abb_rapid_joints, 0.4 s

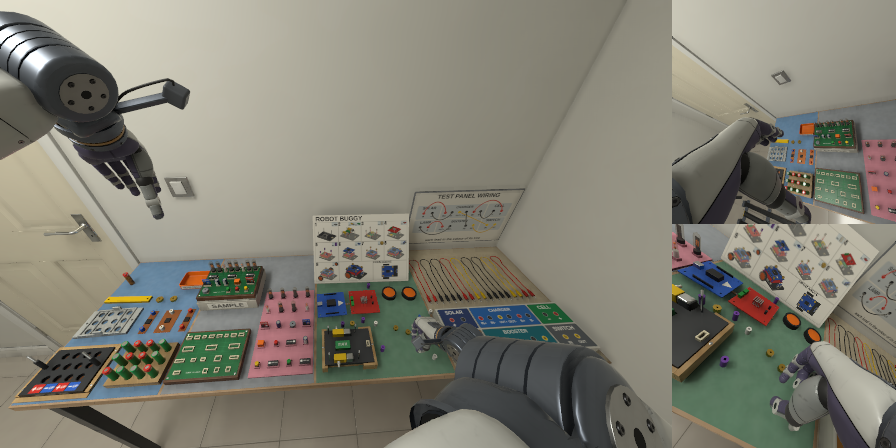R joints -50 26 28 116 26 -41 31, 257 -480 70, 6 9 -99, 84 -55 0, 11, tips 15 29 124, 16 65 125, 6 43 74, -9 40 66, -21 40 59. L joints 106 12 -74 78 68 -96 61, 613 -8 589, 0 0 -100, -100 0 0, 96, tips 15 12 123, 21 -106 124, 4 -106 125, -13 -107 122, -28 -104 102. Torso joints 859. Base. Camera 120 -54 788, 65 -50 -57, -61 -80 0
T_ROB_R: MoveAbsJ [-49.7,25.6,28.2,116.1,26.2,-40.7,30.6], vmax, fine, tool0;
T_ROB_R: g_MoveTo 10.8;
T_ROB_R: Set_thumb [15.3,28.6,124.2];
T_ROB_R: Set_index [15.7,65.3,124.9];
T_ROB_R: Set_middle [5.9,43.4,73.8];
T_ROB_R: Set_ring [-9.5,39.9,66.0];
T_ROB_R: Set_little [-21.0,39.5,59.0];
T_ROB_L: MoveAbsJ [106.5,12.3,-73.9,77.8,67.9,-96.4,61.5], vmax, fine, tool0;
T_ROB_L: g_MoveTo 96.0;
T_ROB_L: Set_thumb [15.1,12.0,123.1];
T_ROB_L: Set_index [21.1,-105.7,124.2];
T_ROB_L: Set_middle [4.0,-106.2,125.3];
T_ROB_L: Set_ring [-12.5,-106.9,121.5];
T_ROB_L: Set_little [-28.1,-104.4,102.2];
Set_torso [859.1];
Set_base [0.0,0.0,0.0];

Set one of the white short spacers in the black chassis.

T_ROB_R: MoveAbsJ [-58.3,30.4,29.5,106.9,38.4,-25.8,25.1], vmax, fine, tool0;
T_ROB_R: g_MoveTo 10.5;
T_ROB_R: Set_thumb [15.3,29.3,124.2];
T_ROB_R: Set_index [15.4,65.1,124.8];
T_ROB_R: Set_middle [5.7,43.5,73.8];
T_ROB_R: Set_ring [-9.5,39.8,66.0];
T_ROB_R: Set_little [-21.7,39.6,58.5];
T_ROB_L: MoveAbsJ [106.5,12.3,-74.0,77.7,67.9,-96.3,61.4], vmax, fine, tool0;
Set_base [0.1,0.1,0.0];
